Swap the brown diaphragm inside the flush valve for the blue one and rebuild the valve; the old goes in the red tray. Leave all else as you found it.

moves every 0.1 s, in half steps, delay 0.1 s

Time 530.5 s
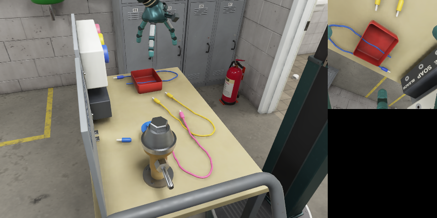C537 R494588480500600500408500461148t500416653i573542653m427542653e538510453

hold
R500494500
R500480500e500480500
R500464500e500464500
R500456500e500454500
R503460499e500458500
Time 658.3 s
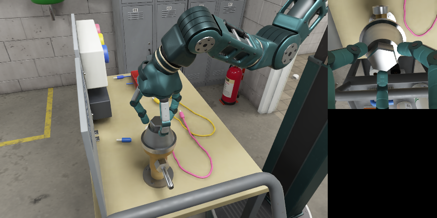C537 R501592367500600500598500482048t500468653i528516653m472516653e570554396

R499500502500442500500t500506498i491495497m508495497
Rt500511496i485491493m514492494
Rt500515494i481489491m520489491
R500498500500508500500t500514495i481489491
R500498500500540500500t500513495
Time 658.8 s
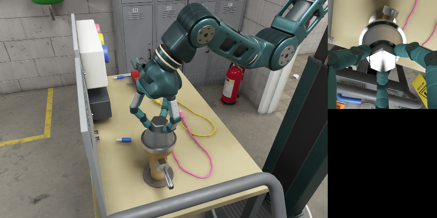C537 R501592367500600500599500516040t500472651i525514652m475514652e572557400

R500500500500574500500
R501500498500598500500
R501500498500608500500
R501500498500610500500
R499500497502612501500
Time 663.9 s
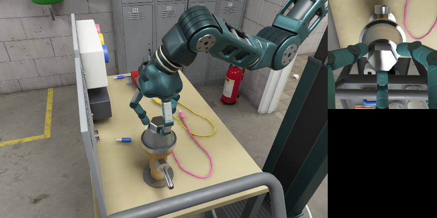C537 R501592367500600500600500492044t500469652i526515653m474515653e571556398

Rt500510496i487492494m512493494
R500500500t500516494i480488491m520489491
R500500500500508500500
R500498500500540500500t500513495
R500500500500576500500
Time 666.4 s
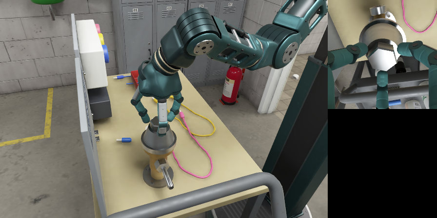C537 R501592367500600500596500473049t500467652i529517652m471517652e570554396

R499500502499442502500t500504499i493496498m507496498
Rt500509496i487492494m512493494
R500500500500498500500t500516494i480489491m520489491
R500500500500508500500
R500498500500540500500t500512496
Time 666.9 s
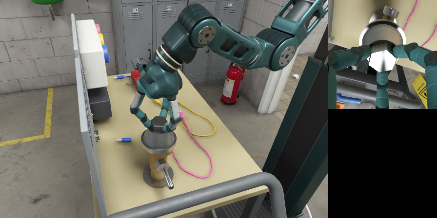C537 R501592367499600500598500517036t500474651i523513651m477513651e572558401

R500498500500576500500
R501500498500598500500
R501500498500608500500
R501500498500612500500
R501500498500610500500
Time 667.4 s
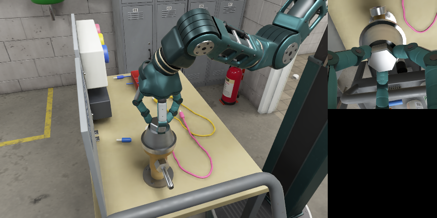C537 R501592367500600500588500452035t500474651i523513651m477513651e569553394

R499500497500604500500
R498500499500594500500t500509497i487493495m513493495
R500498500500560500500t500503499i495497499m504498499
Rt500499500i501500500m499500500
Rt500499500
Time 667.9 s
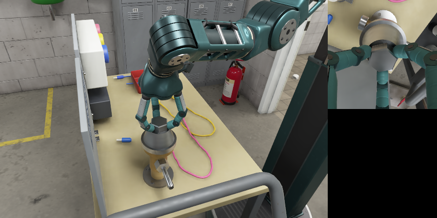C537 R501592367499600501523501403036t500474651i523513651m477513651e560538387

Rt500498500i501501500m499501500
Rt500498500i502501500m498501500
Rt500497500i502501500m497501500
hold
R500500500500494500500t500498500i502501500m498501500
R500502500500462500500t500498500i503502500m498501500
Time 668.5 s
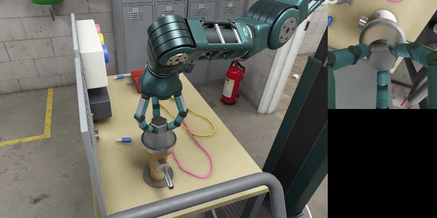C537 R501592367499600500522501403045t500469652i526515652m473515652e560538387

R501502498499428497500t500498501i503502501m498501501
R503500499501406498500t500498501
R502500501500394500500
R502502501500390500500t500499500
R499500502500392500500t500503500i498499500m503498500
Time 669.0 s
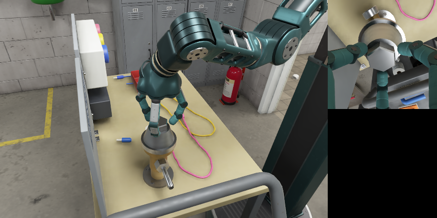C537 R501592367500600500588500453051t500466652i529517653m471517653e569552394

R499500502500398500500t500509500i493496500m508496500
R499500502499410502500t500501499i498499499m502499499
R499500502499444502500t500506498i491495497m509495497
Rt500504500i497498500m503498500
Rt500503501i501501501
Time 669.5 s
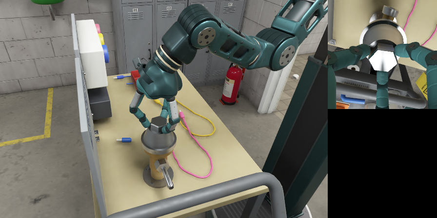C537 R501592367500600500599500513038t500472651i524514652m477513651e572557400

R500500500500508500500t500499501i499499500m502499500
R502502501501538498500t500505498i490494496m509495496
R502502501501572498500t500511495i483490492m516491492
R500500500500596500500t500509496i488493495m512493494
R500500500500606500500t500509496m512493494
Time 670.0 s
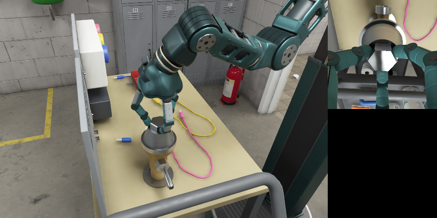C537 R501592367500600500598500478034t500474652i522513651m479512652e571556398

R500500500500610500500
R500500500502610501500i489493495
R500498500502604501500i488493495m512493494
R500498500500590500500t500507497i491495496m510494496
R500498500500556500500t500503499i497498499m503498499
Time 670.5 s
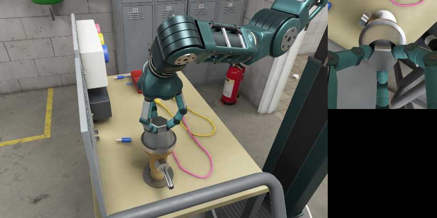C537 R501592367500600500537500407034t500474652i522513651m479512651e563543388

Rt500499500i501500500m499500500
Rt500499500i501501500m499501500
Rt500498500i502501500m499501500
R500500500t500498500i502501500m498501500
R500500500500492500500t500495500i504502500m495503500
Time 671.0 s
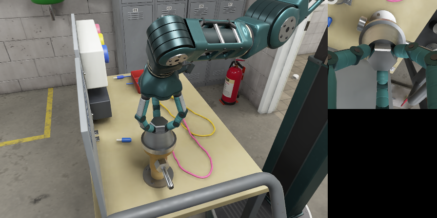C537 R501592367500600501522501402039t500471652i524514652m476514652e559537387

R500500500500462500500i504502500m495503500
R500500500500428500500
R502502501500404500500i502501501
R502500501500394500500t500499501i502501501
R502500501500390500500
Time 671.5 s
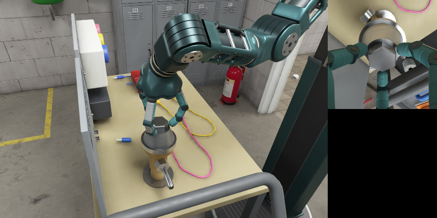C537 R501592367500600500570500428049t500467652i529516652m471517652e565546390

R499500502500390500500t500502500i498499500m501499500
R499500502500398500500t500508500i493496500m506496501
R499500502500412500500t500506500i495497500m504498501
R499500502500446500500t500505498i494497498m506497498
R500500500499480502500t500509497i488493495m511493495
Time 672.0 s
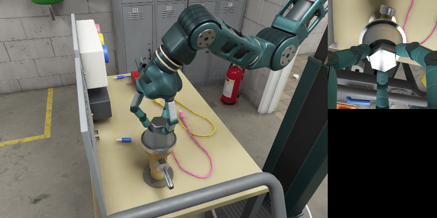C537 R501592367500600500599500512041t500471653i525515653m475514653e572557400

Rt500513495i483490493m515491493
R500500500500506500500t500514495i483490492m516491493
R500500500500538500500i482490491m516491492
R500500500500572500500
R500500500500596500500i483490492
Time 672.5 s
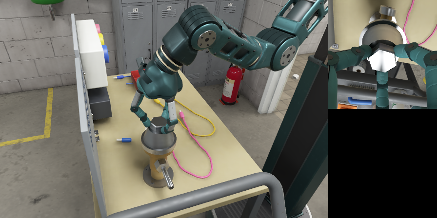C537 R501592367500600500600500495037t500473652i524514652m477513651e572557399

R501500498500606500500
R501500498500610500500
R501500498500610500500
R500498500500604500500
R500498500500590500500t500510496i487492494m512493495
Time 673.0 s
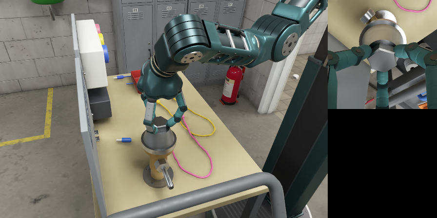C537 R501593367499600500553501415037t500473652i523513651m477513651e565547390

R500498500500556500500t500503499i495497499m504498499
Rt500499500i501500500m499500500
Rt500499500
R500500500498500499500t500498500i501501500m499501500
Rt500498500i502501500m499501500
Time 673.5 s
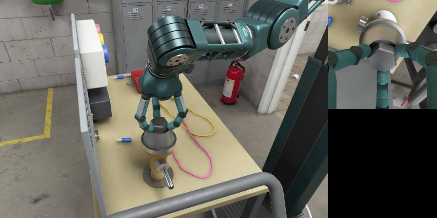C537 R501592367499600500522501402041t500471652i525514652m475514652e560538387

Rt500497500i503502500m497502500
hold
Rt500498500
R500500500500494500500t500497500i502501500m498501500
R501500498500470500500m498501500
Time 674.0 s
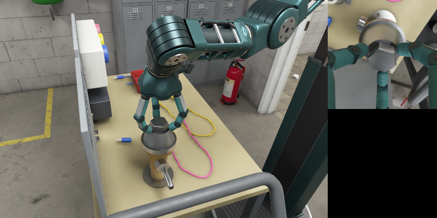C537 R501592367500600500523500403048t500467652i528516652m472516652e559538387

R501500498500444500500
R500500500500422500500i501501500
R500500500500408500500
R502500501502400501500
R501500503502398501500
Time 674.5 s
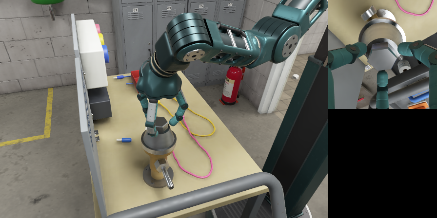C537 R501592367500600500576500434052t500466652i530517652m471517652e566548391

R501500503500398500500
R499500502500402500500t500502500i498499500m501499500
R499500502500414500500t500508500i493496500m506496500
R500500500500428500500t500511500i490494500m509495500
R500502500500456500500t500511500i490494500m509495500
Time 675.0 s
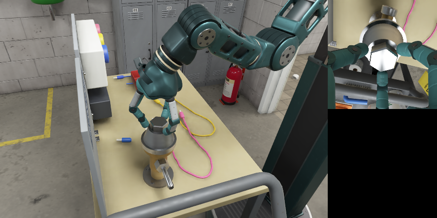C537 R501592367500600500599500515044t500470652i526515652m473515652e572557399

R500500500t500501500i499499500m501499500
Rt500503497i494496496m505497497
Rt500508495i487492493m512493494
Ri487493494m511494495
Rt500508497
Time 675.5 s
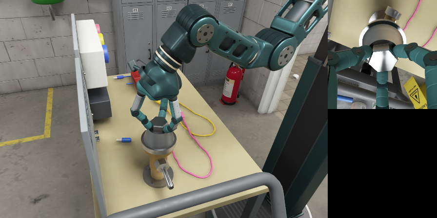C537 R501593367500600501596500527035t500475651i523513652m478513651e572558401

R500498500500502500500t500512496i483490492m515491493
R500498500500512500500t500522489i471483482m527484483
R500498500500526500500t500526486i466481477m532481478
R500498500499534502500t500529483i463479472m536479473
R500498500499540502500t500528484i464479473m535480474
R500498500500542500500t500522489i470483481m529484482
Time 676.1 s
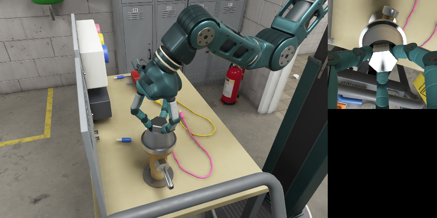C537 R501593367500600500599500512033t500476651i522513651m478512651e572558400

R501498498500546500500t500521490i472484483m526485484
R501498498500548500500
R501498498500550500500
R501498498500550500500t500524488i469482479m530482480
R501498498500552500500t500527485i465480475m534481476
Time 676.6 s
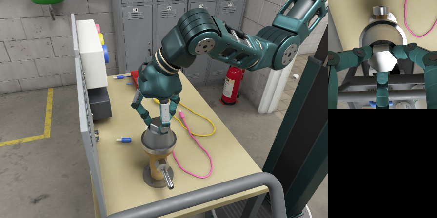C537 R501593367500600500594500465033t500476651i522513651m478512651e570554395

R501498498500552500500t500530483i462478471m537479472
R501498498500554500500t500527485i465480475m534481476
R501498498500552500500t500530483i462478471m537479472
R501496498500550500500
R501496498500550500500
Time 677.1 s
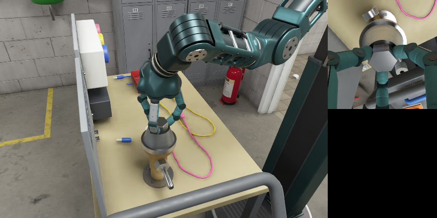C537 R501593367500600500571500429033t500476651i522513651m479512651e567549391

R501498498500548500500
R501496498500544500500
R501496498500540500500
R501496498500536500500
R501496498500532500500
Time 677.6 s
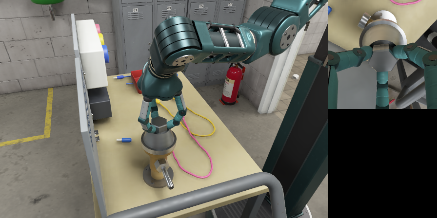C537 R501593367500600501536501407033t500476651i522513651m479512651e562541388

R501496498500520500500
hold
hold
Rt500524488i470482480m529483481
Rt500508497i489493495m511494495
Rt500499500i500500501m500500501
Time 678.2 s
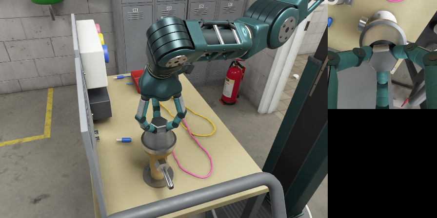C537 R501593367500600501521501402033t500476651i522513651m479512651e559537387

R501498498498498499500t500499500i501500500m499500500
Rt500499500i501501500m499501500
Rt500499499i501501499m499501499
Rt500495500i505503500m495503500
Rt500492500i506504500m494504500
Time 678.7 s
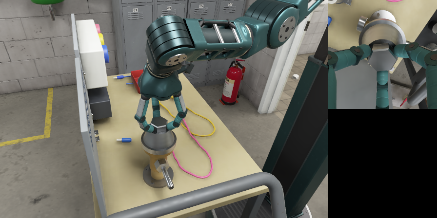C537 R501592367500600500522500403039t500472651i524514652m476514651e559537387

R500500500t500493501m494503501
R500500500500494500500t500497501i502501501m497502501
R500500500500472500500
R502500501500446500500
R502500501500426500500
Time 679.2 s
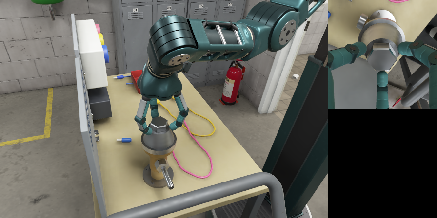C537 R501592367500600500536500407053t500465652i530517653m470517652e560539387

R502500501500414500500
R500500500502408501500
R499500502502408501500t500503500i497498500m502499500
R499500502500416500500t500508500i492495500m507496500
R501500503500430500500t500512500i489494500m510494500
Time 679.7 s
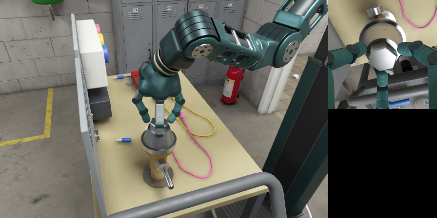C537 R501592367500600501594500466047t500468652i527516653m472516653e570554395

R502500501500458500500t500512500i490494500m510494500
Rt500500499i498499499m501499500
R500502500t500503497i493496496m505497497
Rt500508495i487492492m510494494
Rt500513495i483490491m515491492
